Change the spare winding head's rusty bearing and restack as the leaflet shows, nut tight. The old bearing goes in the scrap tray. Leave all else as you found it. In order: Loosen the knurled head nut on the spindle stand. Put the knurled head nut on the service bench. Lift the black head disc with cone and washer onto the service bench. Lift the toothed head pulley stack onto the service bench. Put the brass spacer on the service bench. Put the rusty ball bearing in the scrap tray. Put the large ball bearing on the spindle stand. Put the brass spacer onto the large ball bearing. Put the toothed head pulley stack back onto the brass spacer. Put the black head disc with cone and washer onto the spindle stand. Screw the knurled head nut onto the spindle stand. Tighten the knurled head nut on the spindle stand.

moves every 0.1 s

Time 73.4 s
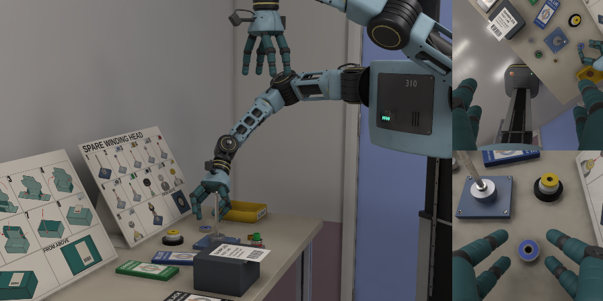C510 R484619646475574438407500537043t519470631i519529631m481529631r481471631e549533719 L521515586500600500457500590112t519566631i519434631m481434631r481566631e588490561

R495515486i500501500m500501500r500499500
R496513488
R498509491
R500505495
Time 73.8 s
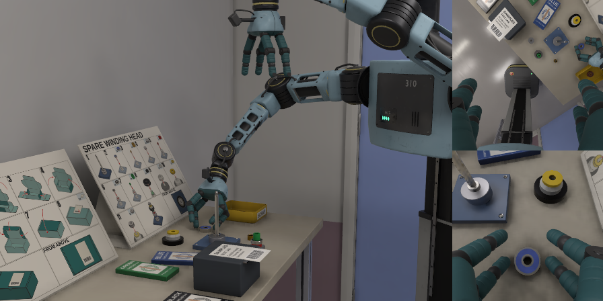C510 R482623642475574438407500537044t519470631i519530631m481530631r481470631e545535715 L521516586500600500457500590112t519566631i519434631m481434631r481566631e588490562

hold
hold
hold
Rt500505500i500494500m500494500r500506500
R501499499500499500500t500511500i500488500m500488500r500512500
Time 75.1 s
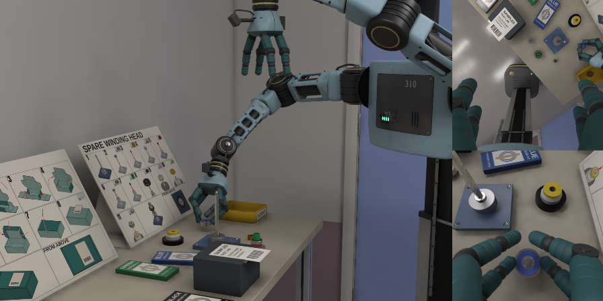C510 R483616640475574438407500537007t519486628i519509626m481522631r481478631e546534716 L521516586500600500457500590112t519566631i519434631m481434631r481566631e588490562

R509443471
R511442465
R512443460i500501500
R514445457
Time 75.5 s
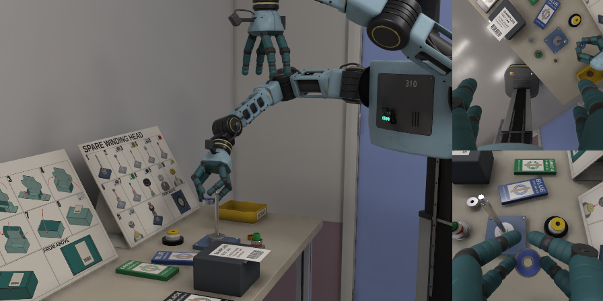C510 R485600631475574438407500537006t519486628i519508626m481522631r481478631e547530717 L521515586500600500457500590112t519566631i519434631m481434631r481566631e588490562

R515449453
R515455452
R514470456e483485481
R512484464
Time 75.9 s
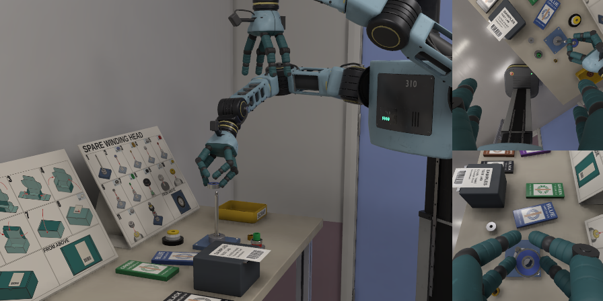C510 R490585614475575438407500537007t519486628i519509626m481522631r481478631e543526713 L521516586500600500457500590112t519566631i519434631m481434631r481566631e588490562

R508494477
R505498488
hold
hold
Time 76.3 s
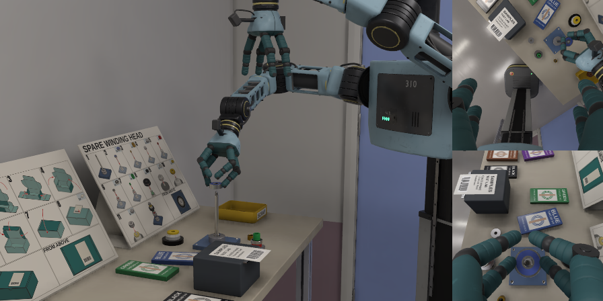C510 R491584610475575438407500537007t519486628i519509626m481522631r481478631e540524710 L521516586500600500457500590112t519566631i519434631m481434631r481566631e588490562

hold
hold
hold
hold
hold
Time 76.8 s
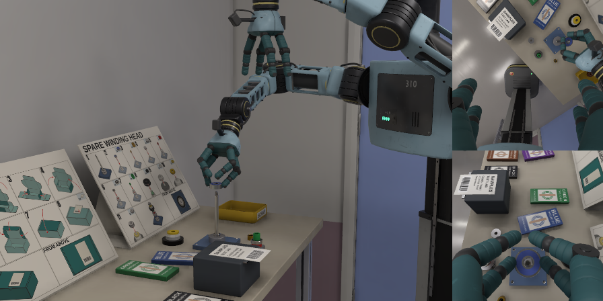C510 R491584610475574438407500537007t519486628i519509626m481522631r481478631e540524710 L521516586500600500457500590112t519566631i519434631m481434631r481566631e588490562

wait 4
R502501499
R502503499
R502506500
R502510500
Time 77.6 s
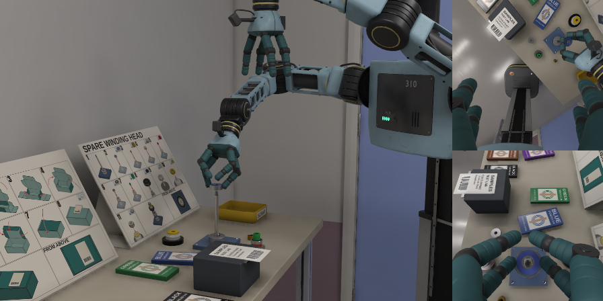C510 R491585610475574438407500537007t519486628i519509626m481522631r481478631e540524709 L521516586500600500457500590112t519566631i519434631m481434631r481566631e588490562

R502516500
R502522499
R502534500
R502543500
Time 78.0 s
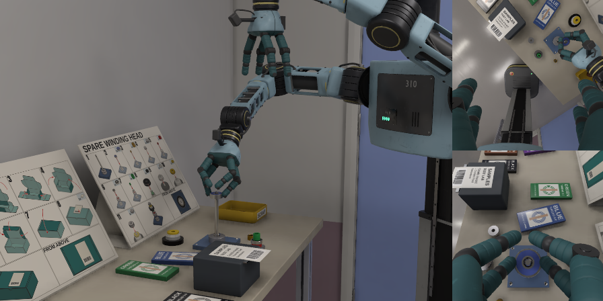C510 R491592610475574438407500537007t519486628i519509626m481522631r481478631e539526708 L521516586500600500457500590112t519566631i519434631m481434631r481566631e588490562

R502549500
R502550500
R502543500e490510485
R502533500m500485495
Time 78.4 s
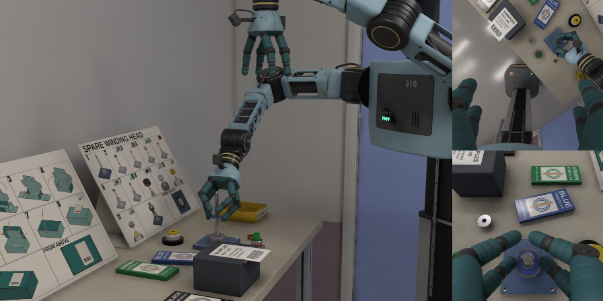C510 R491608610476575438407501537007t519486628i519509626m481522631r481478631e536530704 L521516586500600500457500590112t519566631i519434631m481434631r481566631e588490562

R502522499
R502514500
R502508500
hold
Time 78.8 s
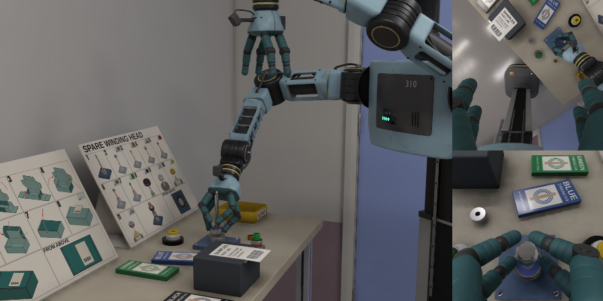C510 R491614610475574438407500537007t519486628i519509626m481522631r481478631e534532702 L521516586500600500457500590112t519566631i519434631m481434631r481566631e588490562

hold
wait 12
Rt500498501i500501501m500487496r500513496
Rt500493502i500509503m500495498r500505498
Rt500487503i500517505m500504500r500496500
